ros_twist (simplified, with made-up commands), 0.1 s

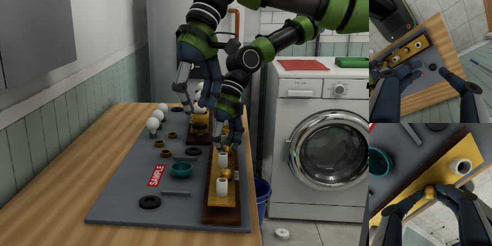R 381 38 76, -1 -1 -100, -57 -82 1, 24, tips 0 -22 146, 12 18 147, -12 19 147. L 436 287 271, 0 0 -100, 57 82 0, 33, tips 0 25 145, 12 -25 147, -12 -25 147. Base. Camera 373 971 470, 12 -94 -33, -99 -13 -1

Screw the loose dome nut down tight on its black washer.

right_twist: {linear: {x: -0.005, y: -0.004, z: 0.002}, angular: {x: 0.07, y: -0.03, z: 1.71}}
right_gripper: {position: 0.034}
right_thumb: {thumb_x: 0.000, thumb_y: 0.017, thumb_z: 0.001}
right_index: {index_x: 0.000, index_y: 0.000, index_z: 0.000}
right_middle: {middle_x: 0.000, middle_y: 0.000, middle_z: 0.000}
left_twist: {linear: {x: 0.000, y: 0.000, z: 0.000}, angular: {x: 0.00, y: 0.00, z: 0.00}}
left_gripper: {position: 0.033}
left_thumb: {thumb_x: 0.000, thumb_y: 0.000, thumb_z: 0.000}
left_index: {index_x: 0.000, index_y: 0.000, index_z: 0.000}
left_middle: {middle_x: 0.000, middle_y: 0.000, middle_z: 0.000}
cmd_vel: {linear: {x: 0.000, y: 0.000}, angular: {z: 0.00}}
